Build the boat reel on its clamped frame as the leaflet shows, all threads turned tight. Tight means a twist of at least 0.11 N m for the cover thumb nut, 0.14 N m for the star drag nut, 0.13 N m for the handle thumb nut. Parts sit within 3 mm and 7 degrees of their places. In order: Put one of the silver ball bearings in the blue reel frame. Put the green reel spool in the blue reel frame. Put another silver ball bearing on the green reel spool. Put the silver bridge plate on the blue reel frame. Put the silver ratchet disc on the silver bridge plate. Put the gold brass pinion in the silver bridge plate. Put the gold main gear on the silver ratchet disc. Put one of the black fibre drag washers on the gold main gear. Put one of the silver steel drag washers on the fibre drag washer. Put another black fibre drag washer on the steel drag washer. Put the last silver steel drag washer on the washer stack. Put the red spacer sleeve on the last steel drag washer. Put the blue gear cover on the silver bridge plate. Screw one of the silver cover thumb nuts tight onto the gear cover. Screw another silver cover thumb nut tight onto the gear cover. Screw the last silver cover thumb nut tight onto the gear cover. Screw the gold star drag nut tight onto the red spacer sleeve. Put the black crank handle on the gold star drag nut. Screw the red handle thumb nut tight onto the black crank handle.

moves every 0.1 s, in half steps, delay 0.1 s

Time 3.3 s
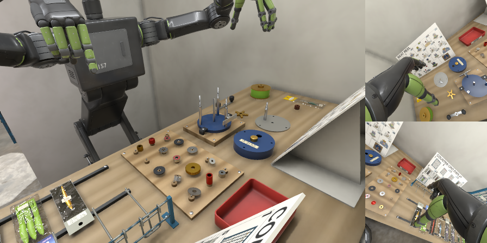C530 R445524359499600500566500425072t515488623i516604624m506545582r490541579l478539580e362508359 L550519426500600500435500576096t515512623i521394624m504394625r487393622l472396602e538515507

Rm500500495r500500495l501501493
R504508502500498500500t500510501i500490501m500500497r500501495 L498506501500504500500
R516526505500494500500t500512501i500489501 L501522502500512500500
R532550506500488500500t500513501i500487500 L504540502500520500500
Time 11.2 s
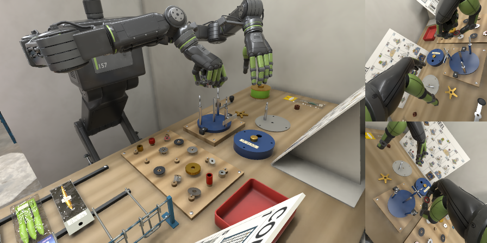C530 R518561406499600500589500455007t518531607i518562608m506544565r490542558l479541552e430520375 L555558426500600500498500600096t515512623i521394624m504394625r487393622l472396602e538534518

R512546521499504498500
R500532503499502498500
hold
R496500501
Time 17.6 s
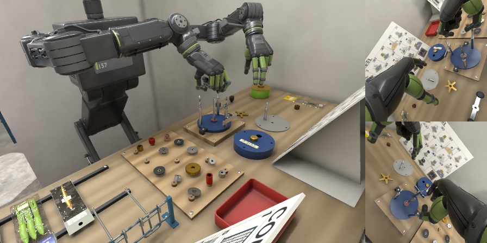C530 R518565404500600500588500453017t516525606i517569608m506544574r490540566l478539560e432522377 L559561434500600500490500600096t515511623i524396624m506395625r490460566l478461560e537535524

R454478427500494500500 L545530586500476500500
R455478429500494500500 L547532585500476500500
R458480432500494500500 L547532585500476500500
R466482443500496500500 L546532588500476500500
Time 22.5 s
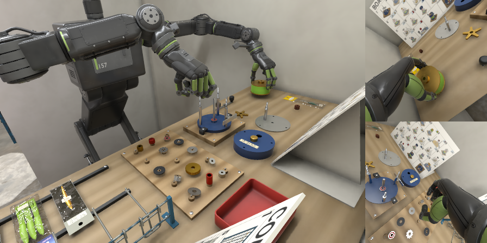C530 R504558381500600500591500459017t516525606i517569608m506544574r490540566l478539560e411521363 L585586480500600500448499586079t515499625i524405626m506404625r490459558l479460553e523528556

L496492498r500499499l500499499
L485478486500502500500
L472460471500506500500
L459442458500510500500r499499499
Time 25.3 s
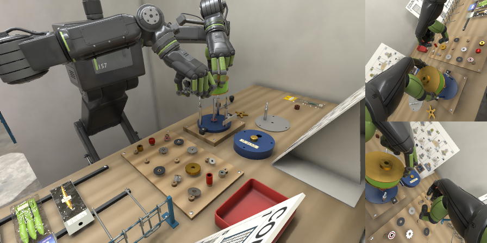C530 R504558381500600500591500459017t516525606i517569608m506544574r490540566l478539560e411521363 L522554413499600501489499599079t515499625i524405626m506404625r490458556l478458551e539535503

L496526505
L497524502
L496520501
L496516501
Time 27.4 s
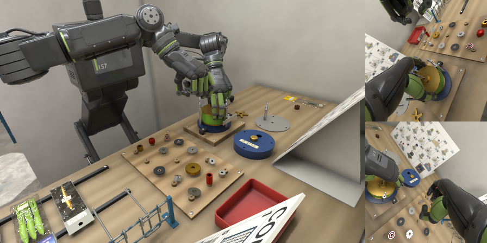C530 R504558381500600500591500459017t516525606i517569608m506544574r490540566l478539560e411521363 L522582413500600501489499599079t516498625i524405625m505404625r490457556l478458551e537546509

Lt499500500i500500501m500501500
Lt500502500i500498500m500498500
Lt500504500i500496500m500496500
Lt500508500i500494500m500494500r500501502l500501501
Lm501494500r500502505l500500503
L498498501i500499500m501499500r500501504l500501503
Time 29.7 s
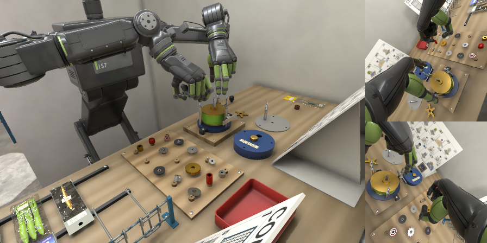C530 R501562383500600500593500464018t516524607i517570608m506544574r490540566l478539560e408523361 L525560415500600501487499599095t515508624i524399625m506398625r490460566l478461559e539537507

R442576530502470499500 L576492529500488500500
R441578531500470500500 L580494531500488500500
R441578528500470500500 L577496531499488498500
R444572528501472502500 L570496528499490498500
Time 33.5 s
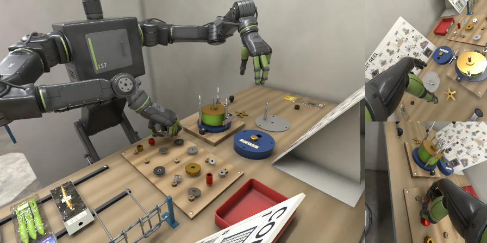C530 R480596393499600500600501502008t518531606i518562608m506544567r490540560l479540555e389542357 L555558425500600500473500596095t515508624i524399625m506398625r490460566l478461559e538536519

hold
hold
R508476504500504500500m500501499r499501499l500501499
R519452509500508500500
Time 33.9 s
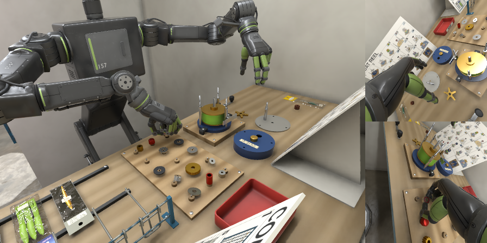C530 R480595393499600500600501502007t518531606i518562608m506544565r490541558l479540553e389541357 L555558425500600500473500596095t515508624i524399625m506398625r490460566l478461559e538536519

R529428513499510498500
R537414517500514500500
R544406520500516500500
R548406522500516500500
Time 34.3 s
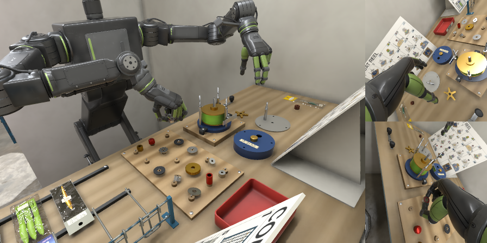C530 R487582396500600500600500494008t518531606i518562608m506545564r490542558l478541552e397535358 L555558425500600500473500596095t515508624i524399625m506398625r490460566l478461559e538536519

R555414524500516500500
R563426529500516500500
R577452535499516498500
R587482538499516498500
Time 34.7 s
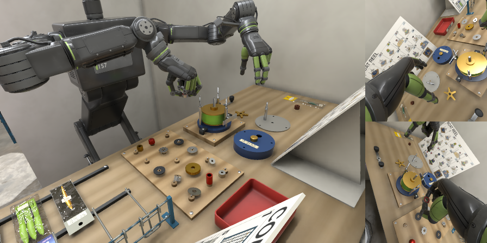C530 R499563401499600500598501482008t518531606i518562608m506545564r490542558l478541552e412524363 L555558425500600500473500596095t515508624i524399625m506398625r490460566l478461559e538536519

R583518536499516498500
R570544531499514498500
R544548520499510498500
R524540510499508498500
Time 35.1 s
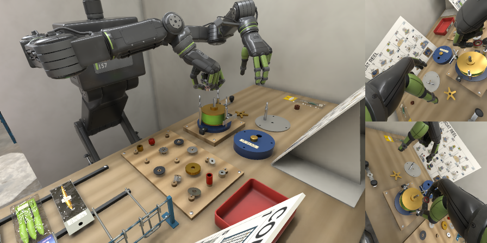C530 R518566409499600500596501471008t518531606i518562608m506545564r490542558l478541552e430523375 L555558426500600500473500596095t515508624i524399625m506398625r490460566l478461559e538536519

R510522503
hold
hold
hold
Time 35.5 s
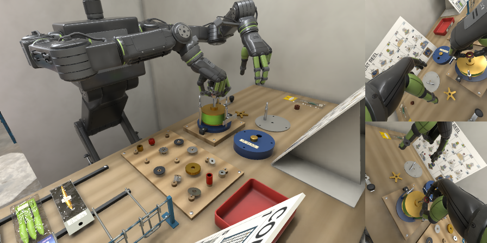C530 R521571410500600500595500468008t518531606i518562608m506545564r490542558l478541552e433526378 L555558425500600500473500596095t515508624i524399625m506398625r490460566l478461559e538536519

hold
R498498501
Ri501495497
R498500501
R498502501
R496508501
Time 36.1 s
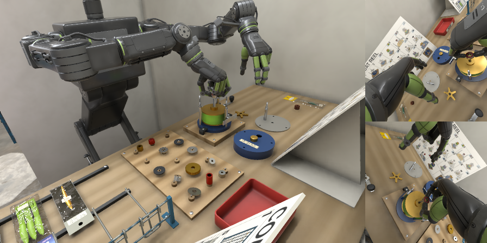C530 R522572410500600500595500468008t518531606i518562608m506545564r490542558l478541552e433526378 L555558425500600500473500596095t515508624i524399625m506398625r490460566l478461559e538536519

R496512501
R497508500
hold
hold
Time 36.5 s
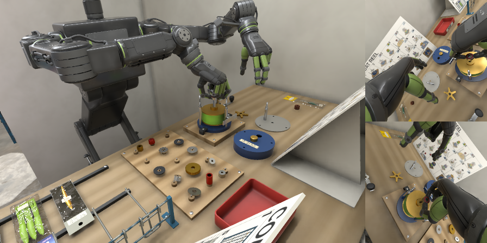C530 R521574410500600500595500468008t518531606i518562608m506545564r490542558l478541552e433527378 L555558425500600500473500596095t515508624i524399625m506398625r490460566l478461559e538536519

hold
R496514501
R496528501
R497530500
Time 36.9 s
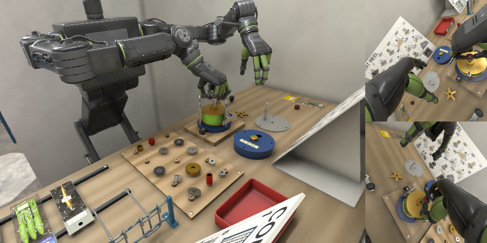C530 R521575410500600500595500468008t518531606i518562608m506545564r490542558l478541552e433528378 L555558425500600500473500596095t515508624i524399625m506398625r490460566l478461559e538536519

R498520501
R497508502
R496502501
hold
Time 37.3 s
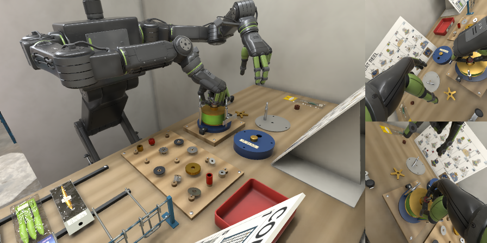C530 R522580411500600500595500468008t518531606i518562608m506545564r490542558l478541552e433530378 L555558425500600500473500596095t515508624i524399625m506398625r490460566l478461559e538536519

hold
Rt500501500i501496498
Ri500499499
Rt500499500i500501500
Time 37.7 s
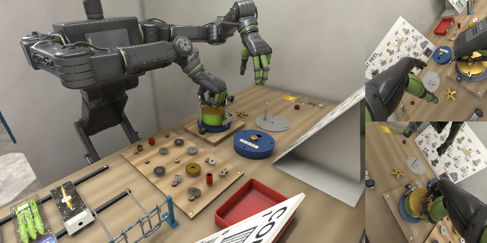C530 R521580411500600500595500468008t518531606i518563608m506545564r490542558l478541552e433531378 L555558425500600500473500596095t515508624i524399625m506398625r490460566l478461559e538536519

Rt500496501i500503500
Rt500494501i500505500
Rt499494500i499506500m500499505r500500502l500499502
Rt499498499i499504500m500499507l501497503
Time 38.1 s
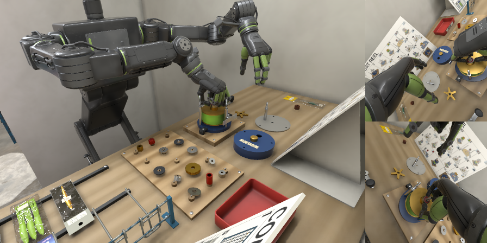C530 R521580411500600500595500468013t518527607i518566608m506545564r490542558l478541552e433531378 L555558425500600500473500596095t515508624i524399625m506398625r490460566l478461559e538536519

Ri499501500m500499507r500499506l501498504
R497494500m500500505l501498503
R497482500m500500503r500499505l500500502
R497466500m500500502r500500502l500500502
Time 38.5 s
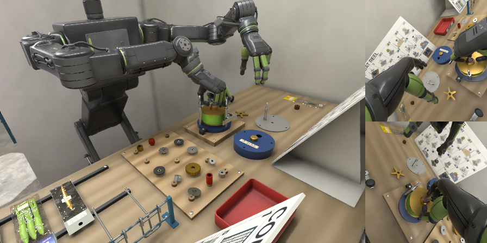C530 R521580411500600500595500468017t517525606i517569608m506543572r490541563l479539556e433531378 L555558425500600500473500596095t515508624i524399625m506398625r490460566l478461559e538536519

R497452500r500500502
R497444500l501500502
R497450500
R498462501
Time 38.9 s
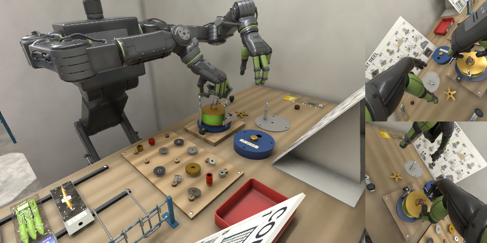C530 R521571410500600500595500468016t517525606i517569608m506543574r490540566l479539559e433526378 L555558425500600500473500596095t515508624i524399625m506398625r490460566l478461559e538536519

R498478501
hold
hold
hold
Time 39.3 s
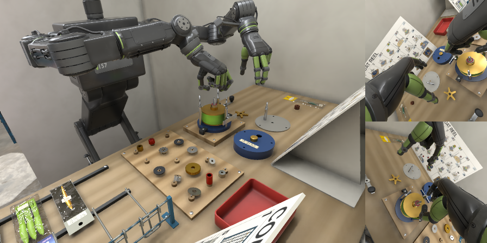C530 R522566410500600500595500468016t517525606i517569608m506543574r490540566l479539559e433523378 L555558425500600500473500596095t515508624i524399625m506398625r490460566l478461559e538536519

R487494485500502500500 L508510497500496500500t500488500i500513500m500512500
R476490468 L520524493499492498500
R468484449502504499500 L533538488500490500500t499490500i500511500m500512500
R461482437502506499500 L541546485500488500500t499491499i500512500m500512500e501510487
R457480430500506500500 L543548484500486497500t500489500i500512500m500512500
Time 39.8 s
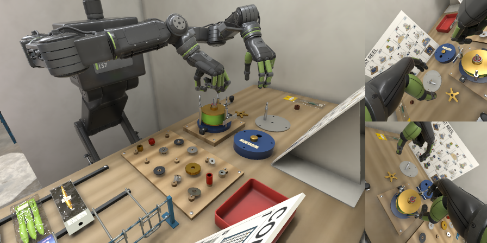C530 R518565404500600500594500466016t517525606i517569608m506543574r490540566l479539559e428522374 L560563424500600500468500595071t515496625i524411625m506410625r490460566l478461559e538538517

R454478427500506500500 L542546487500486497500t500489500i500512500m500512500
R455478431500506500500e450500469 L531536492499488498500t500489500i500512500m500512500
R461480439500506500500e454504474 L521522495499492498500t500490500i500512500m500512500
R469484454 L509510499t500490500i500506500m500507500
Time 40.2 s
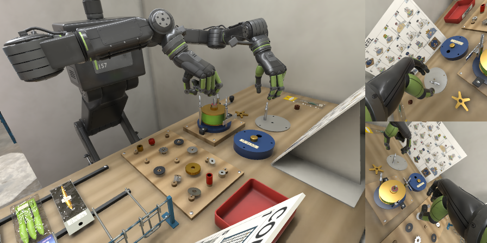C530 R509561389501600500592500461016t517525606i517569608m506543574r490540566l479539559e417521366 L569573421500600500459500591043t515484625i524427626m506426625r490460566l478461559e538540514

R478488466500502500500 Lt500490500i500505500m500505500
R488494484 Lt500498499m500503499l501500500
L497496500t501490497i499508498m500508498r500500498l501500499
Lt500495499i499503499m500502499r501500500l501500500
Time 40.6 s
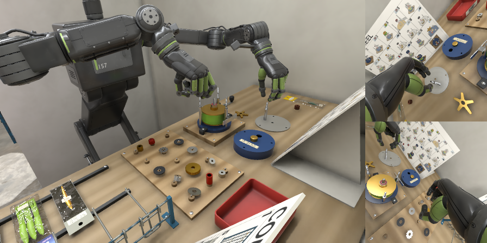C530 R504559381501600500592499460016t517525606i517569608m506543574r490540566l479539559e411521363 L570575421501600500458500591023t515473624i524435626m506434625r490460566l478461559e538541514

Lt501486497i499505498m500505498r500500498l500500499
Lt500503501i501496501m500497501r500500501l500500501
Lt500499500i500500501m500501500r499500500l500501500
L497500500t499507502i501496501m500497502r500500501l500500501
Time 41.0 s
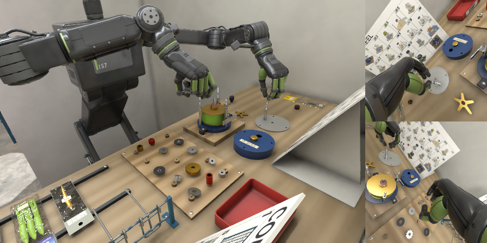C530 R504559381500600500592500460016t517525606i517569608m506543574r490540566l479539559e411521363 L570575420501600500458500591009t516464622i523440624m506439623r490460565l479461559e538541514

L498518501m500498501r500500501
L501540504501500502500
L501554504
L498558501
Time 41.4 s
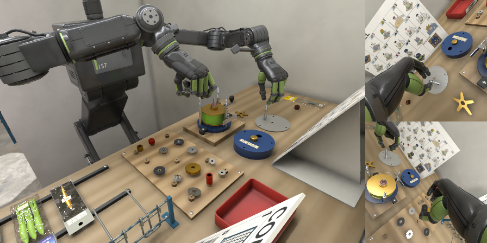C530 R504559381500600500592500460016t517525606i517569608m506543574r490540566l479539559e411521363 L571579421500600500458500591019t515470624i524436625m506436625r490460566l479461559e538542514

L494558499
L494554499
L497542500
L498526501
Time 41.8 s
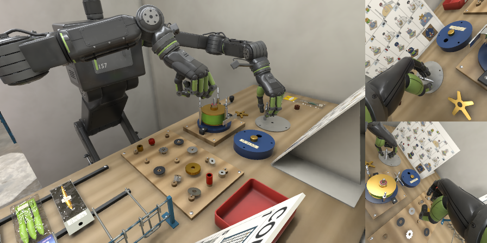C530 R504559381500600500592500460016t517525606i517569608m506543574r490540566l479539559e411521363 L570592421500600500458499591020t515470624i524436625m506436625r490460566l479461560e537547514

L497512502
hold
hold
Lt500495500i500504500m500505500
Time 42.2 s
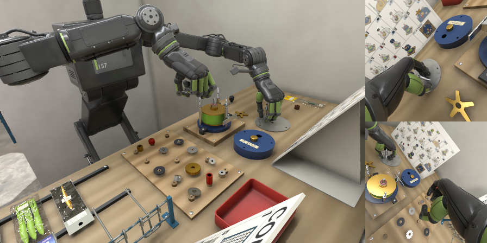C530 R504559381500600500592500460016t517525606i517569608m506543574r490540566l479539559e411521363 L571596421500600500458500591020t515470624i524436625m506436625r490460566l479461560e536549515

hold
Lm500505500
Lt500496500i500504500m500505500
Lt500496500i500504500m500505500
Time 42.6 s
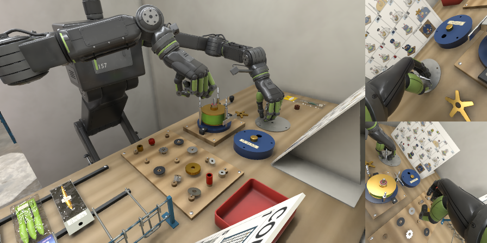C530 R504559381500600500592500460016t517525606i517569608m506543574r490540566l479539559e411521363 L570596421500600500458500591011t515467624i524440625m506441625r490460566l479461560e536549515

Lt500495500i500504500m500505500
Lt500495500i500504500m500500499
Lt500499500i500504501m500499500
Li500504500
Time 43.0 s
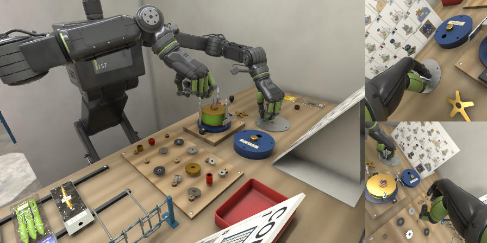C530 R504559381500600500592500460016t517525606i517569608m506543574r490540566l479539559e411521363 L571596421500600500458500591004t515463625i524445625m506443625r490460566l479461560e536549514

Lt500497499i499501500m500501500
Lt501492498i499502499m500503499r500500499l500500499
Lt501489497i499503498m500505498r500500497l501500497
L497496500
L499488498t501490497r500500497
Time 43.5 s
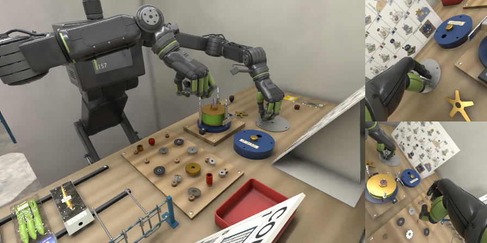C530 R504559381500600500592500460016t517525606i517569608m506543574r490540566l479539559e411521363 L570596421500600500458500591001t515462625i524447625m506444625r490460564l479461558e536549515

L499480498r500500497l500500498
L497474500l500500498
L496476501t500492497m499506497r500500497l500500498
L498476501r500500497l501499498
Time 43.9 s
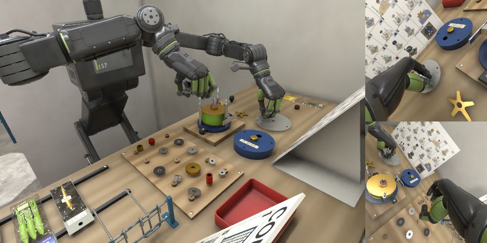C530 R504559381500600500592500460016t517525606i517569608m506543574r490540566l479539559e411521363 L571593421500600500458499591000t515460624i524447625m507443626r490460561l479461555e537548514

L498480501
L497488500t500493498r500499497l500499498e502492499
Le502492499
hold
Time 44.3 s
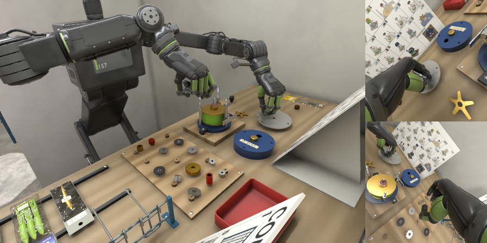C530 R504559381500600500592500460016t517525606i517569608m506543574r490540566l479539559e411521363 L571591421500600500458500591000t515460624i524447625m506443626r490460558l479459553e537546515

Lr499499499l500499499
L493486500
L483468500497502500500
L469448498t499493498m500507497r500498499
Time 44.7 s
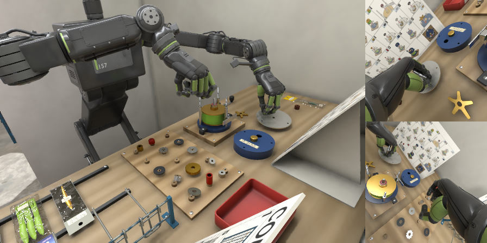C530 R504559381500600500592500460016t517525606i517569608m506543574r490540566l479539559e411521363 L570589421500600500458500591000t515460624i524447625m506443626r490459557l478458551e537546515

L457430499497502500500
L450420499496504498500
L446416497496504498500
L442418498497504500500
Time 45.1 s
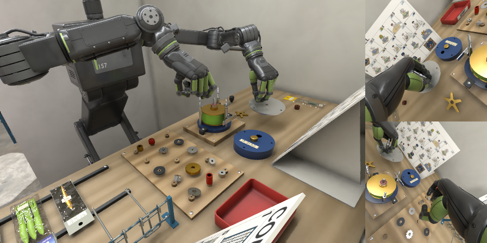C530 R504559381500600500592500460016t517525606i517569608m506543574r490540566l479539559e411521363 L561575420501600497460503592000t515460624i524447625m506443626r490457556l478458551e538542517

L437422499497504500500
L429430497497504500500
L420442496497504500500
L410460496497506500500e503484490
